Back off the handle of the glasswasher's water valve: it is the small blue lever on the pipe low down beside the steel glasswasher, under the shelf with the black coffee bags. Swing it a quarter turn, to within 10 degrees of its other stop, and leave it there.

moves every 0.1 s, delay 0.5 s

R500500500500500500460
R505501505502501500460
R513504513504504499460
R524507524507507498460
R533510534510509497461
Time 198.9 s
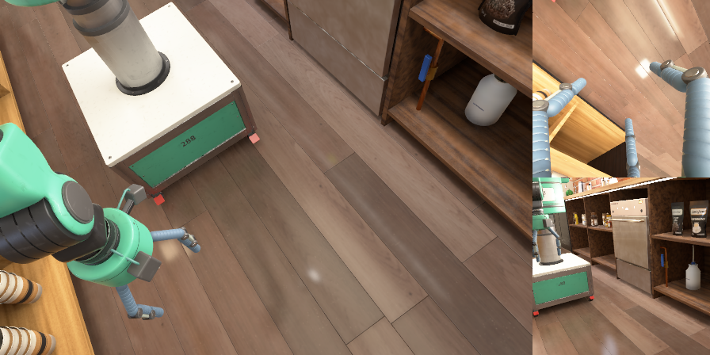C562 R425651287500600500584500554128e407460335

R539512539512511497500
R540513541513511497500
R541512541513511496500
R541511540512512496500
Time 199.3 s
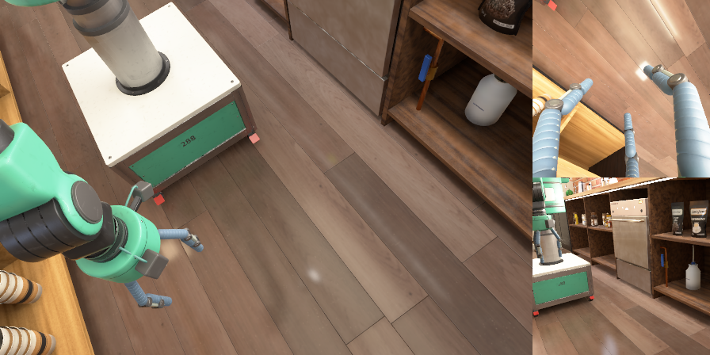C562 R428653291501600504586497551096e408461335

R541512540513512496500
R540512541513512495500
R540512541513511495500
R540511541513511496500
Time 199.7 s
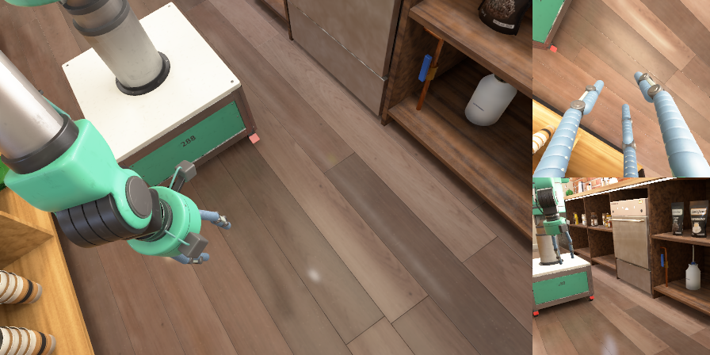C562 R444658307506598520593487536070e417467337

R541511540513512496500
R540512540512512496500
R540512540512512495500
R540512540513512495500
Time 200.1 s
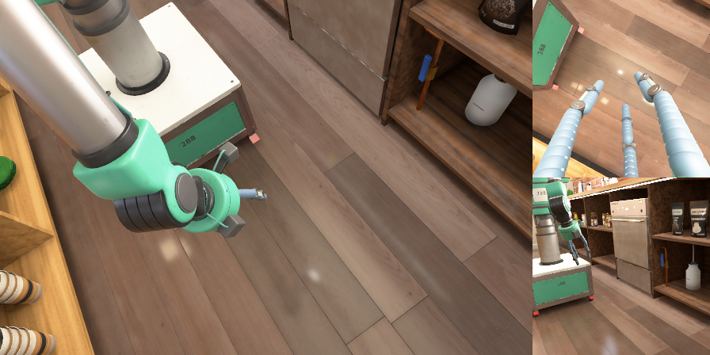C562 R460663325515592536596479516070e425475340

R540511540513512495500
R541511540513512496500
R541511540513512496500
R541511540513512495500
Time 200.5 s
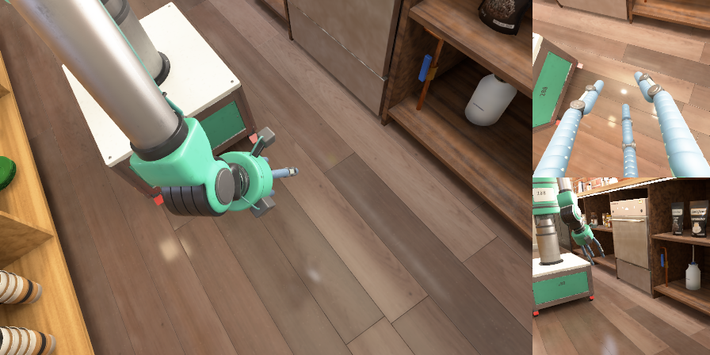C562 R477668342525584548596474496070e433485344

R540511540512513495500
R540511539512513496500
R541512539513512496500
R541511538513512496500
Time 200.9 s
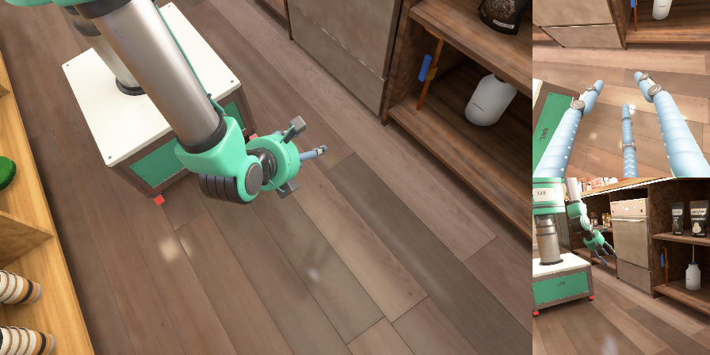C562 R494673360537573558593473475070e441496349

R541511538512512496500
R541511537512513496500
R541512537512513496500
R542512538512513495500
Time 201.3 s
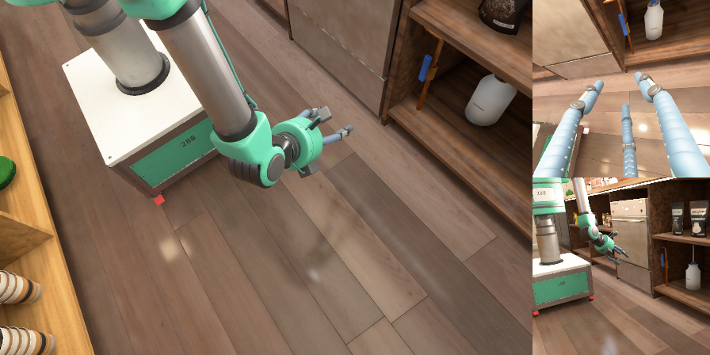C562 R511677377550560562586475455070e449509357

R543511537513512495500
R542511536513512496500
R542511534512512496500
R540511531511512496500
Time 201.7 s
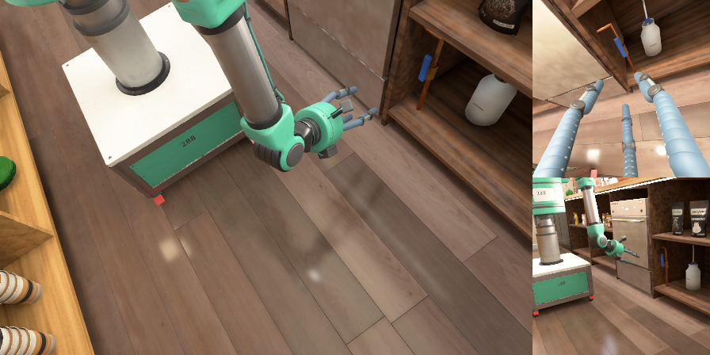C562 R528682393563547562576482437070e456522368

R533509525509510497500
R525505517507508498500
R515503509504505499500
R506501503
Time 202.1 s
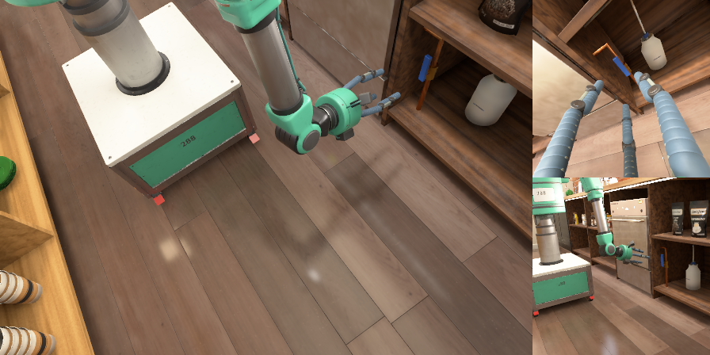C562 R545687409574532558564492423070e463538382

Re505501499
hold
R500500500
R500500500500500500486
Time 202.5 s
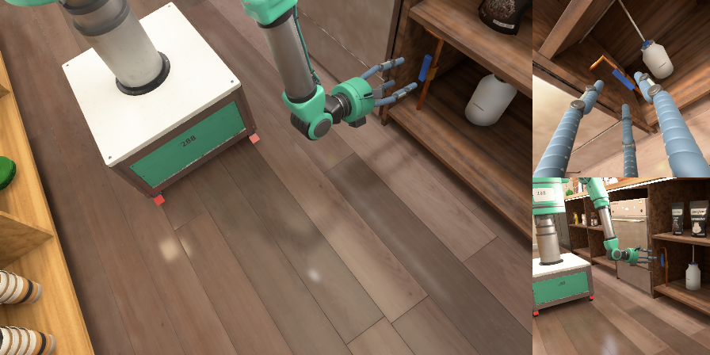C562 R558690418582523552554500416070e467549396

R505502505
R512506512
R520510520
R526512525
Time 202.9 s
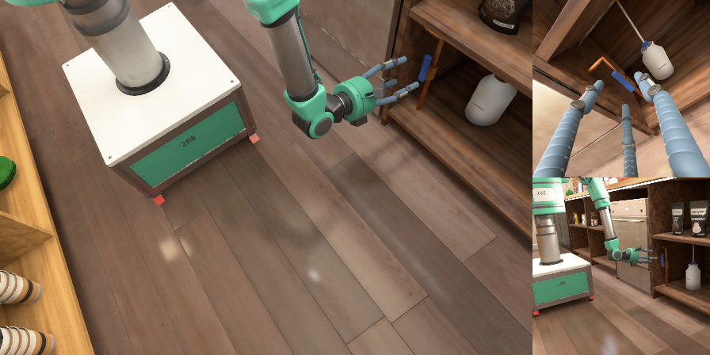C562 R559691419583523552553500415070e468550398

R529512525500501500500
R528510522
R524508516
R518505510499501500460
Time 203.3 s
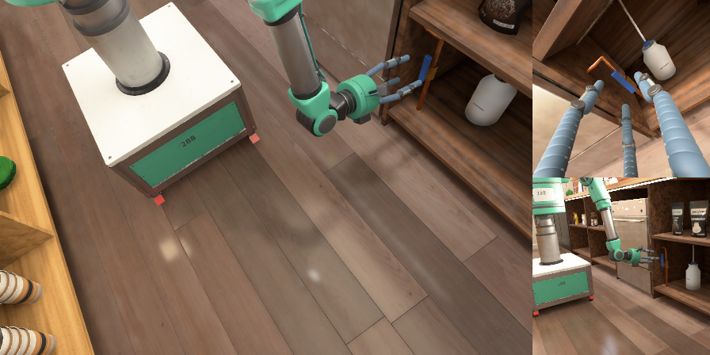C562 R562692422582523552553500415065e469552400

R511502505499501500460
R505501501500501500460
hold
R500499500500500500460
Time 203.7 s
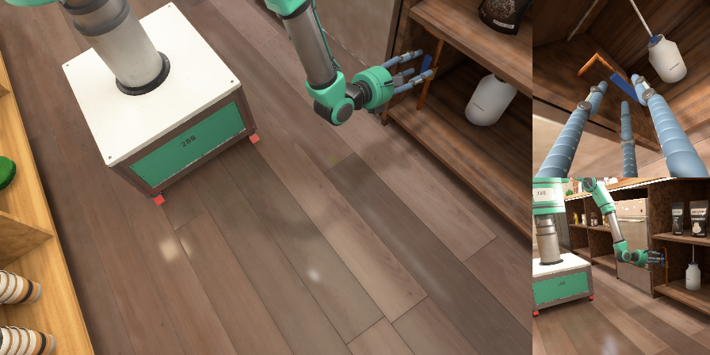C562 R573697432582522552553501415056e470561411

hold
hold
hold
hold
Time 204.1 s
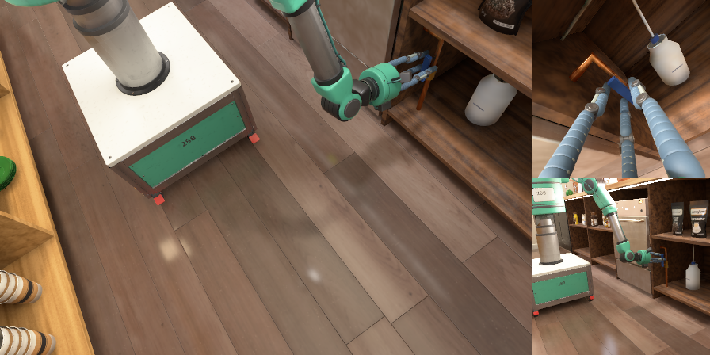C562 R577698434583522551553500415029e470564415

hold
R501498498504501502500
R502498497508502506500
R504499494513504509500
R505499492517506512500
R506500491519508514500
R506500490519509515500
R506501491518509515500
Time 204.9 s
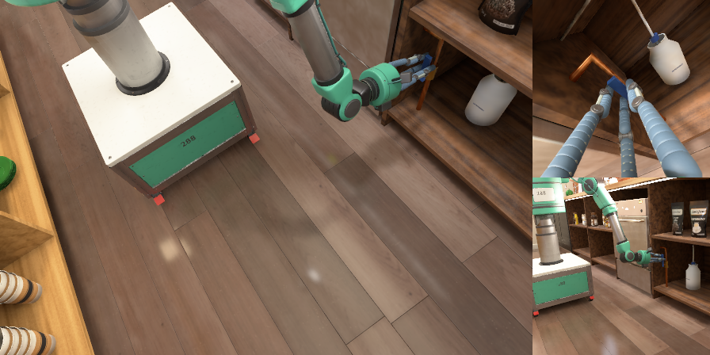C562 R577698434583523551553501415028e470564415

R506502490518509516500
R506503490518509516500
R506504491517509516500
R505504491517509515500
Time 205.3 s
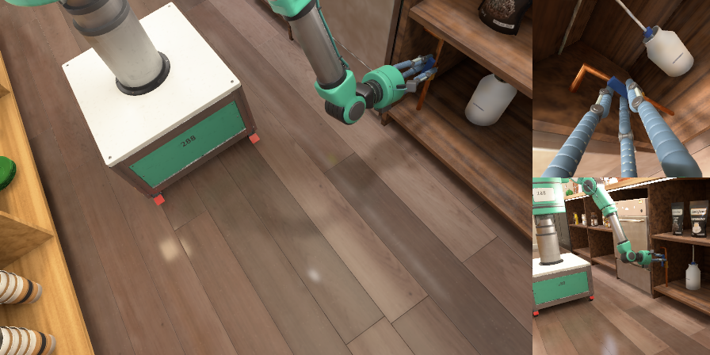C562 R579698432582523553549523416028e468566414

R505505491517509516500
R505506491517509516500
R504506492517510516500
R504507492517510516500
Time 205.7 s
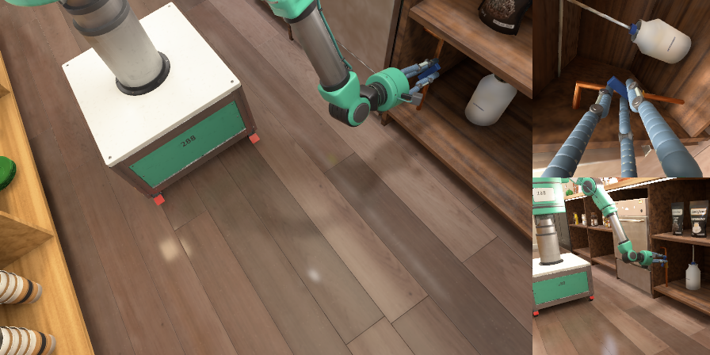C562 R581699430581525553536549421029e468567413

R503507493517509515500
R503508493518509515500
R502508493518509515500
R502509494518510515500
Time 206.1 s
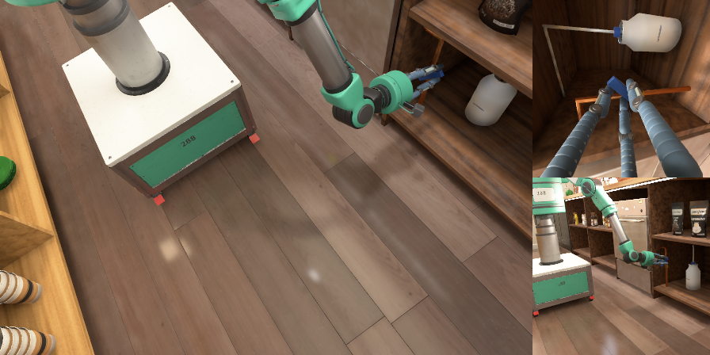C562 R583701427581528552520570432030e467568413

R501509494518510515500
R501509495518510515500e489510506
R500509496518510514500
R500508496515510512500
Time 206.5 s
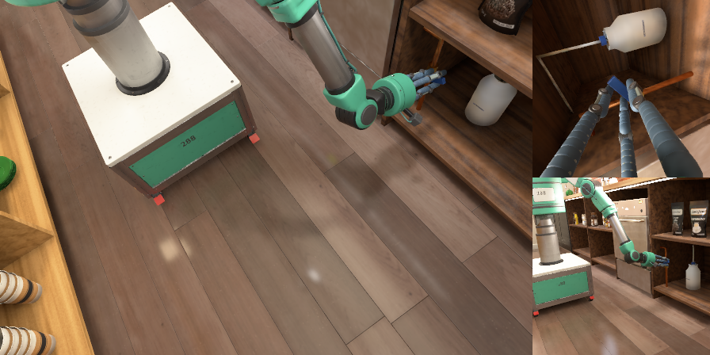C562 R584703426580531551501585447030e466570413

R499506497513508510500
hold
R498502498506505504500
R498502498505505503500
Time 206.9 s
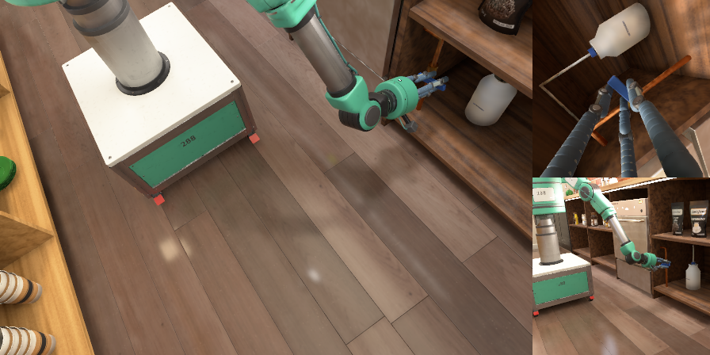C562 R585706424579534551482593467030e461576415

hold
R498501498505505502526
R498501498504504502500
R498500498502503501500
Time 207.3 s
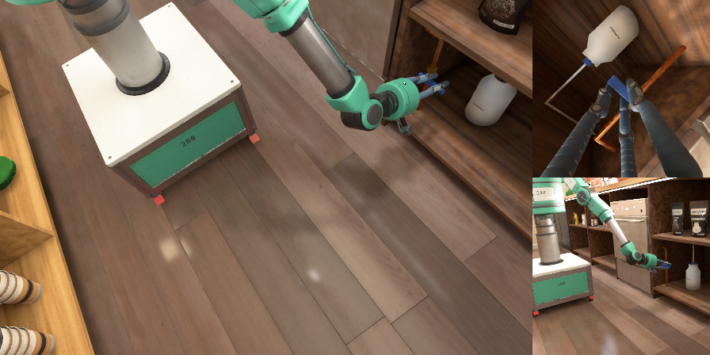C562 R585708424578536551471593479030e456581418

R498500498501503500500
R498498498500501499500
R493496496
R488493492
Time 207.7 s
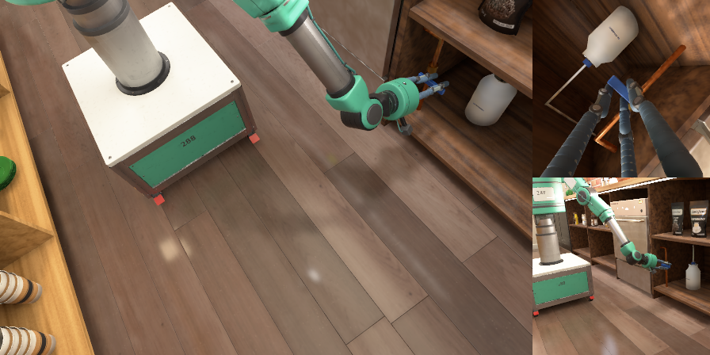C562 R585709424578536551470593480030e456580418

R477490487
R468485481
R462482478
R461483477500499501540
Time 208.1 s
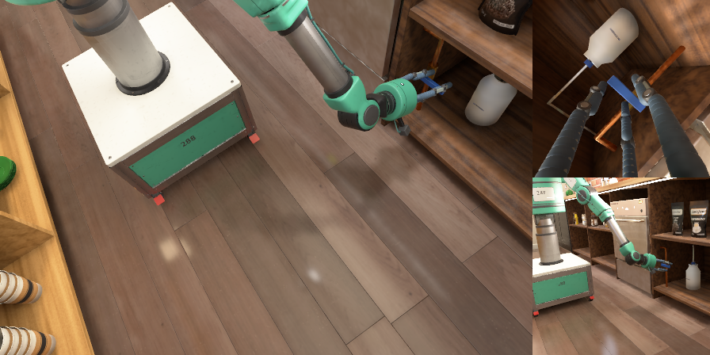C562 R584708423579535549471594480057e457579417

R466485481500499500540
R474488486500499500540
R483493491500499500540
R491495494500499500540
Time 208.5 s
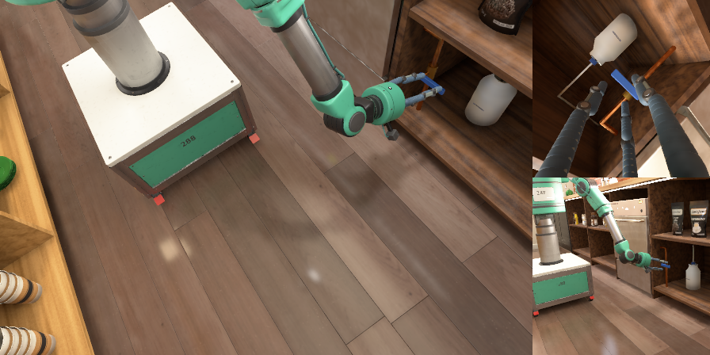C562 R574703416580535549470594481057e459567410

R495498497501499500540
R498499499501500500531
R500500500500500500500
hold
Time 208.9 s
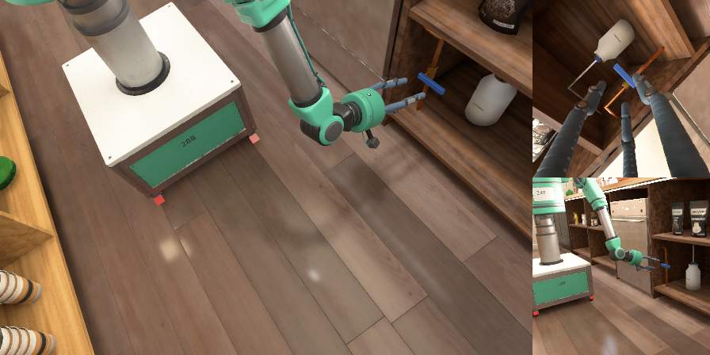C562 R561697409580536548470593480070e459554400

hold
hold
hold
hold
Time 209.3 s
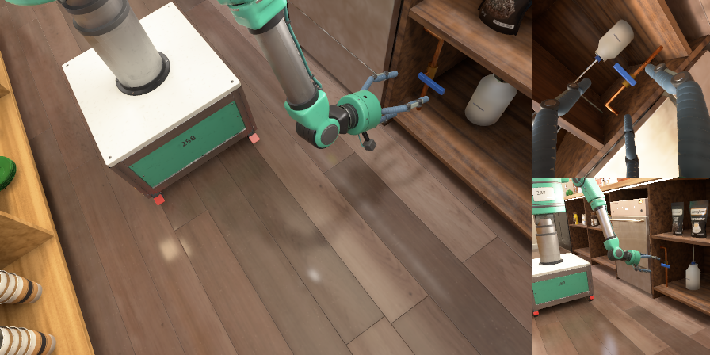C562 R559697407580536549470593481126e458553398

hold
hold
hold
hold
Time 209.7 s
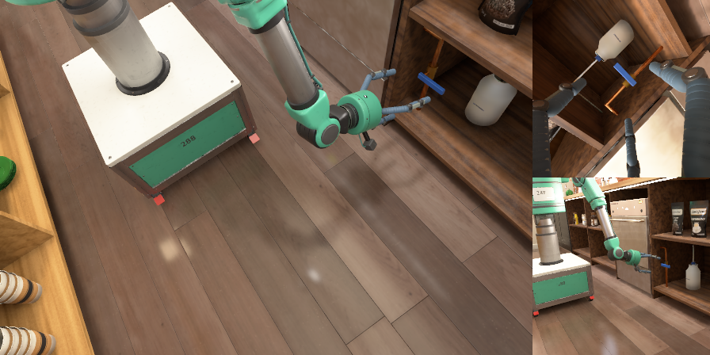C562 R559697407580536549470593480128e458553398

hold
hold
hold
hold
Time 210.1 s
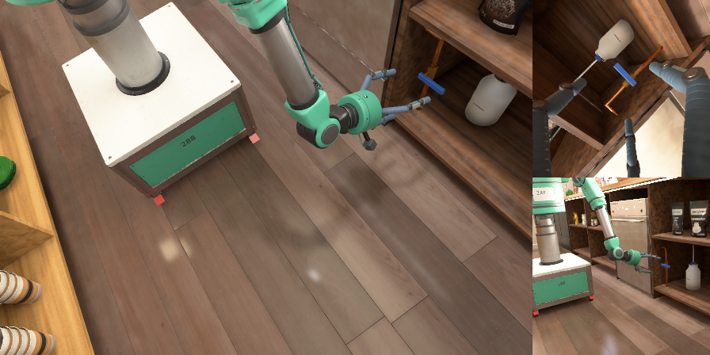C562 R559697407580536549470593480128e458553398

done
